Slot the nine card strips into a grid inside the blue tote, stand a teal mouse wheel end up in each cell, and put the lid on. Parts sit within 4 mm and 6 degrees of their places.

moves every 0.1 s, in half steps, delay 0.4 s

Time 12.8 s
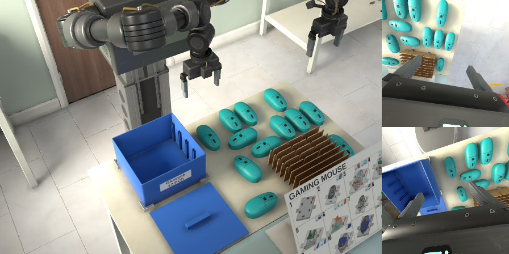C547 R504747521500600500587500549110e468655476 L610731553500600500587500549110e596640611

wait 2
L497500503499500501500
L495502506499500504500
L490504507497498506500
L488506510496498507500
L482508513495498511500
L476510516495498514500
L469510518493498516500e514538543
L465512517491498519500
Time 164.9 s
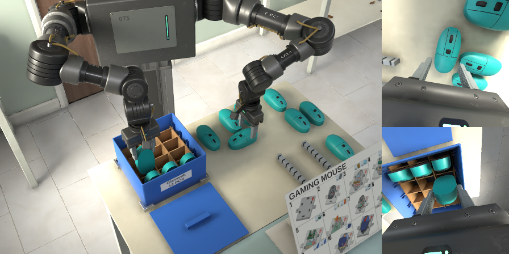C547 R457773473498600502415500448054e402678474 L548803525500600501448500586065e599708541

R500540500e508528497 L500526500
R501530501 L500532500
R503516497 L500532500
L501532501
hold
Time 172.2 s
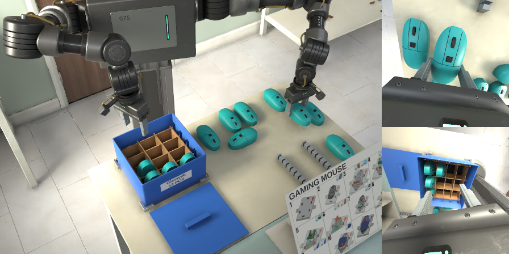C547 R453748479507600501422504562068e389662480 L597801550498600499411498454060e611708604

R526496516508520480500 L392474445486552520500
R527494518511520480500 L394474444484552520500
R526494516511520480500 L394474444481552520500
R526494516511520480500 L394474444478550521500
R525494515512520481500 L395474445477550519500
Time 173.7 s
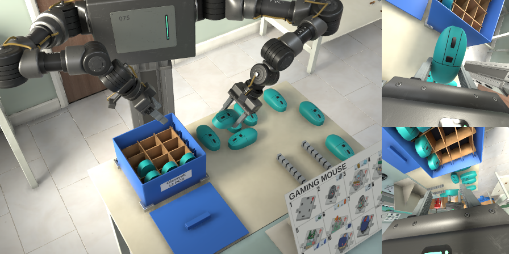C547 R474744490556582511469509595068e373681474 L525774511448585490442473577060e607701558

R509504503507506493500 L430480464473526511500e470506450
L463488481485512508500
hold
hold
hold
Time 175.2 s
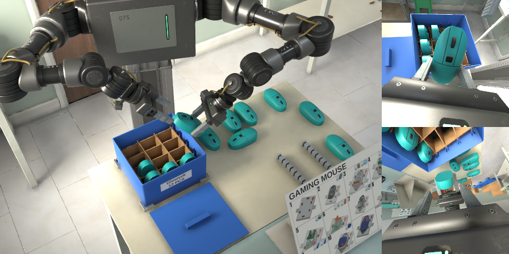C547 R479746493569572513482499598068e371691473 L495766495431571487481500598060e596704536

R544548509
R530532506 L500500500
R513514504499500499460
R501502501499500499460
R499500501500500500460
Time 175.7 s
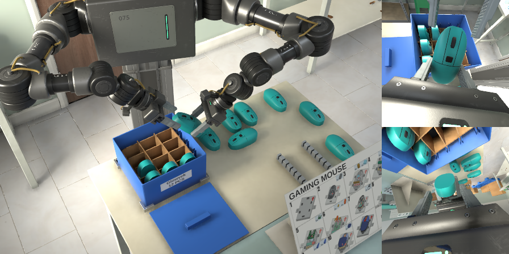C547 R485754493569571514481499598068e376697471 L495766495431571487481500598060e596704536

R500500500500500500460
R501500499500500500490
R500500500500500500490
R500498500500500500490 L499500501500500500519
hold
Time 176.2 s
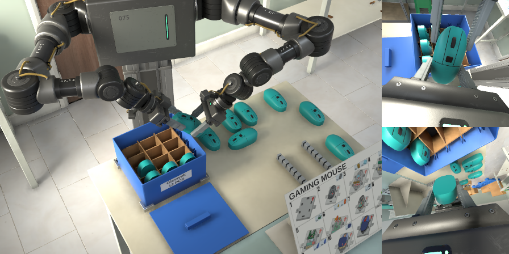C547 R488757494569571514481499598055e380701470 L495766495431571487481500598060e596704536

hold
R500500500
hold
hold
R497496500 L504496501
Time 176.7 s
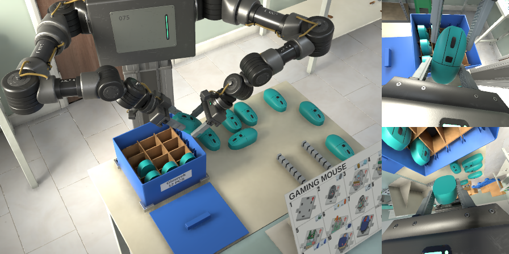C547 R488757494569571514480499598054e380701470 L495766495431571487481500598064e596704536

R483482498 L523482505
R472470495e472468507 L546466513501500499500
R469470493489490503500e475456506 L572468526508492497500
R474478492476476508500 L589480542520482494500
R481488491469466512500 L602502552529472489500
R488494489465464514500 L604518556532466486500
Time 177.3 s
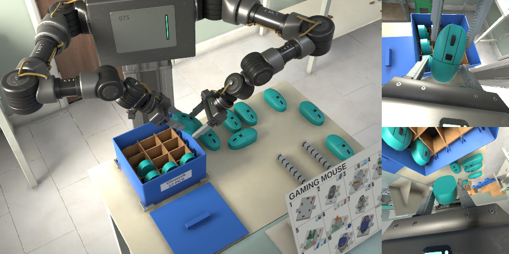C547 R488756494569571514481499598054e379700470 L496765495431571487481500598079e597703538

R488498489465462514500 L602528558533462485500e525492581
R487498488468460514500 L599528558533462485500
R487498488469458515500 L599526558533460485500
R488498489471458514500 L599526558532458483496
R490498488472458515500 L602526558529458484500
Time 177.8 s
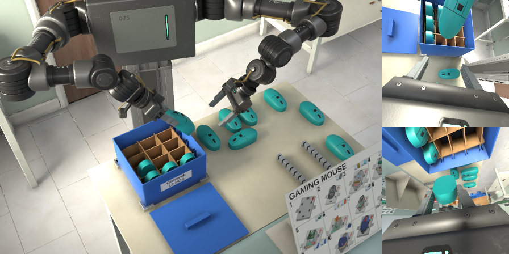C547 R481751491561578513461516591054e378689472 L519762506438577488463485592079e607699558

R490498488474458516500 L602528558528458482500
R490498488475456515500 L601528556526456484500
R487500488476456516500e534460513 L601526556525456482500
R485500486478454515500e533460515 L602526558523454481500
R487500488479454516500 L602526558521454481500
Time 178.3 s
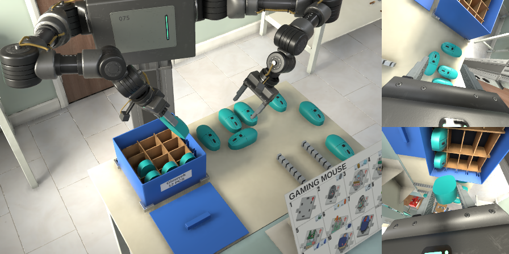C547 R478751489548587510432530567054e385678473 L541767519450586490435470570079e611700578

R490500488482454516500 L602526558521454481500
R490502488484454517500 L599524558519454482500
R491504489486460515500 L586522548515460484500
R491504492489466512500 L573518542511466486500
R491506495492470512500 L565516536511470486500e495496531
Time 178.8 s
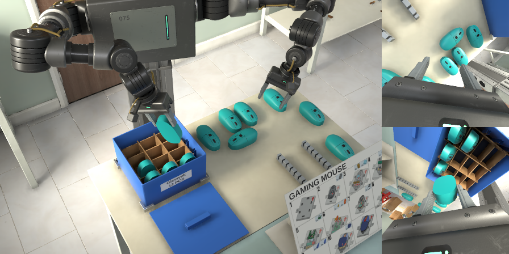C547 R475751485530595507407528524054e394669477 L569775535467594493409471529075e612703597

R491506492492464512500e517492505 L573518542509466484500e494488533
R491508492491458516500e540482516 L588522550511460483500e491482538
R491512495491454519500e549478521 L595532554509454481500e490478537
R496510496494452519500e553478522 L594544552508452480500e492474529
R496520496495462514500 L573556542506458481500e496482513
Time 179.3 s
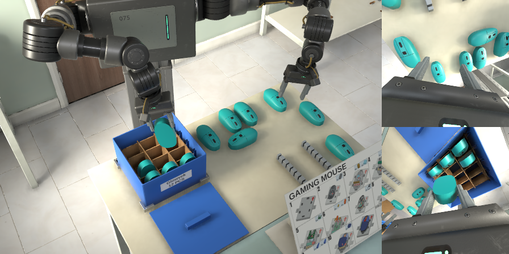C547 R473752482516599504402517489054e402664480 L590780547481598496402481493075e610705608

R496530496497476509500 L543562524502470486500
R494528497499490504500 L517548508503484491500
L504520501501494496500
R497502500500500500500
hold
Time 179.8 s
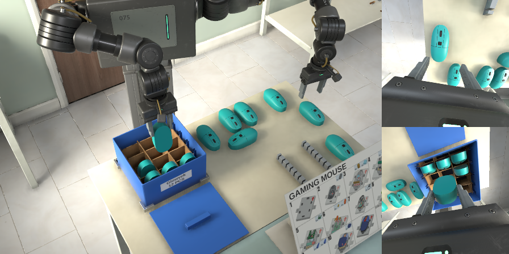C547 R472755481502600501412502452054e413660484 L612789560496600500410497456075e608700616

L499500501
hold
hold
R500498497
R501498499
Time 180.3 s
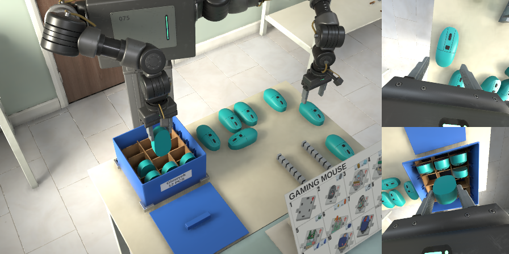C547 R471759481500600500415500448054e414662483 L614795561500600501413500450075e608700615

hold
hold
hold
R500524503500498500500 L500510500
R500548506 L500522500
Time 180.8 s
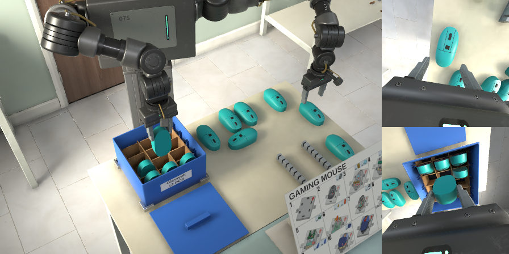C547 R471758480500600500415500448054e415662483 L614795561500600501413500450075e608701615

R499564507501498501500 L501534501
R500564503 L503538500500502500500
R501562501 L501540501
R501560499 L500540500
R501562499 L499538501
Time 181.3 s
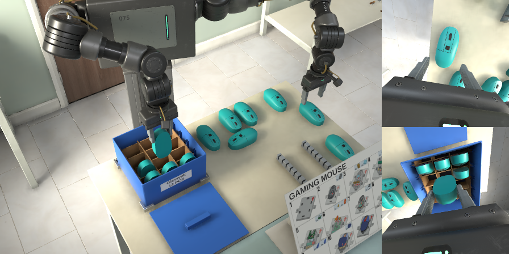C547 R471763481499600500415500447054e416665482 L614797561500600501413500450075e609701614

R501564496 L499534501
R500560497e518540495 L500528500
R499554499 L500522500
R499540501 L500520500
R501528501 L499518501
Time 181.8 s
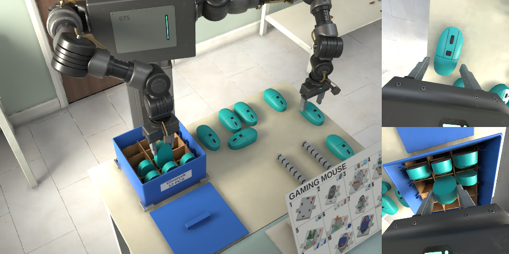C547 R471779481499600501415500447054e419677479 L614808561500600501413500451075e610703610

R500514500 L499510501
hold
hold
hold
hold
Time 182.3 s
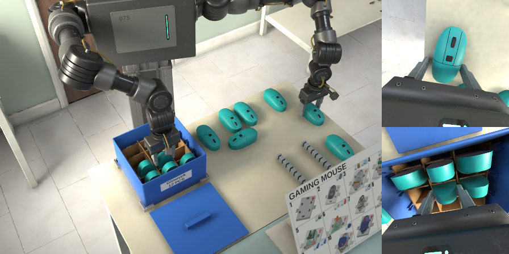C547 R472791481499600501415500447054e422686477 L614813561500600501413500451075e610705607

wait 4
R499500501500500500510 L500498500499500501460
R500500500500500500504 L500498500499500501460
L500500500500500500460
L500500500500500500460
L500500500500500500490
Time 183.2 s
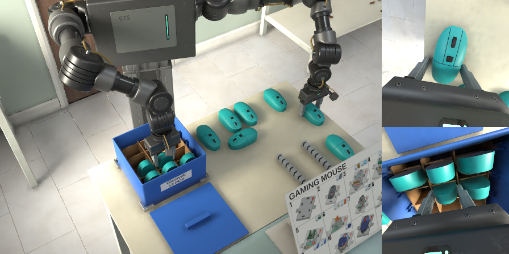C547 R472792481499600501415500447054e422686477 L614814561500600501413500451075e610705607

L500500500500500500490
R499492501 L499484501500500500490
R499478501 L499458501
R500456500 L496426499499506501500
R500436500 L487404493497516506500
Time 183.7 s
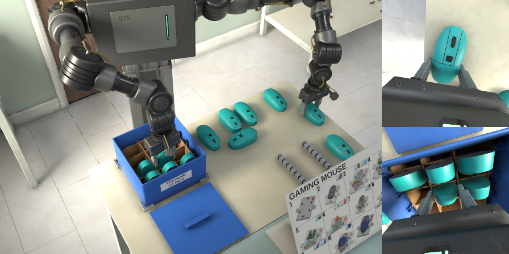C547 R472792481499600501415500447058e422686477 L615814561499600500413500451060e610705607

R499434501500510497500 L467404483498528511500
R500446500503528491500 L441420469496538516500e499500504
R503460500505542486500 L419444457495542517500e504510490
R506466500506546481500 L406462448492544517500
R504468501508546480500 L399476447492544517500
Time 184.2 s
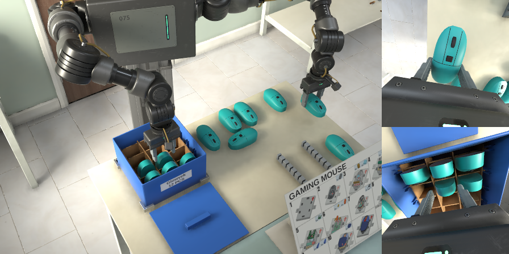C547 R472783481499600501415500447058e421681478 L613798560497600499410497457060e609701613

R504468504509548481500 L396478444492542517500
R504468504511548483500 L398478445489542517500
R504468507514546483500e452500493 L398478445486542517500
R504468507515546484510 L398480445484542517500
R504466507515546484500 L401478445484540517500
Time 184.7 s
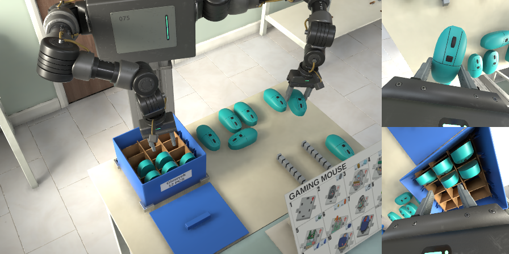C547 R473772481514599503403514482058e409677476 L592787549483598497402483493060e610702610

R505466510518546484500 L398478445482540516500
R503468511519544482500 L399478447482540516500
R503468511521544484500 L399478447481540515500
R503468514522544485500 L401476445479540516500e496510425
R503468514525542485500 L401476445478538515500e492508424
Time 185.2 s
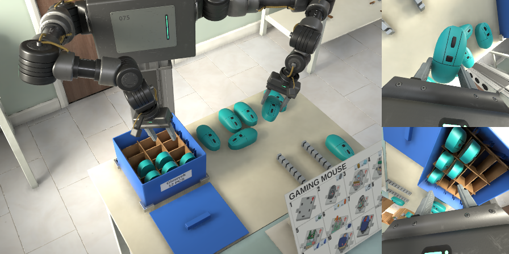C547 R474764483530595506407528525065e396678474 L567781535467594494409471531060e612706596

R503470517525542485500 L402476446476536513500e488516423
R503468514525542485500 L399478447475536515500e483520418
R503470514528540485500 L401478448475536515500
R503470517531538485500 L402476446474536514500
R503468517531538485500 L402476446471534514500
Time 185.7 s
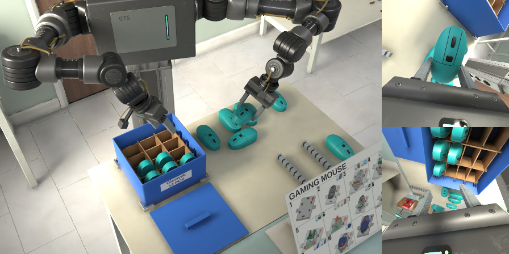C547 R475756486545589509428530563068e385681473 L542776521454588491430469564060e611709577

R506470517532538486500e469512504 L401476445471534514500
R510472518532536486500 L402476446471532514500
R513482515531532488500 L404476448469532512500
R514496511525526491500 L411478452469528512500e461518436
R513502504517518494500 L432484464478520509500e469510451
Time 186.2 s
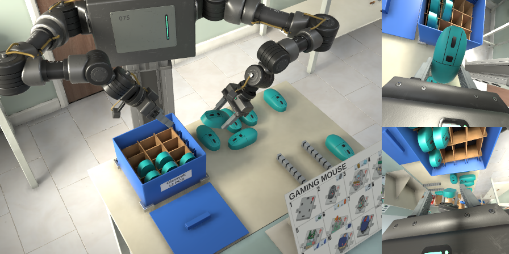C547 R476748490560579512459518589068e374685473 L516770507441580489457481588060e606715556

R507502504508508497500 L468492481489510506500
hold
hold
hold
hold
